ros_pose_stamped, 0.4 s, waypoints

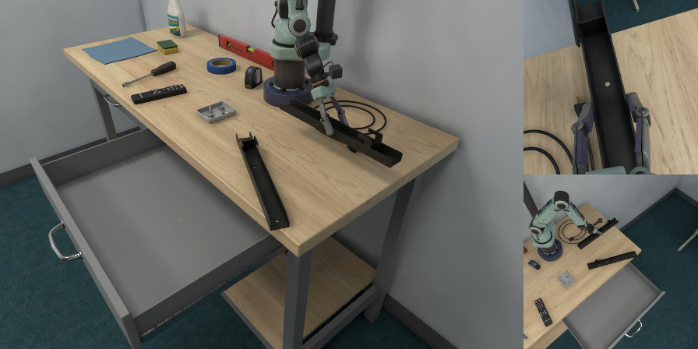R 342 128 972, 42 41 -81, 71 -71 0, 41. Camera 1168 29 1435, -79 -8 -60, -10 100 -1
pose: {position: {x: 0.3423, y: 0.1282, z: 0.9721}, orientation: {x: -0.879, y: -0.364, z: -0.285, w: 0.116}}
gripper: {position: 0.0406}

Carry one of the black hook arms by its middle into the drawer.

pose: {position: {x: 0.4305, y: -0.0250, z: 0.9737}, orientation: {x: -0.897, y: -0.316, z: -0.292, w: 0.101}}
gripper: {position: 0.0009}
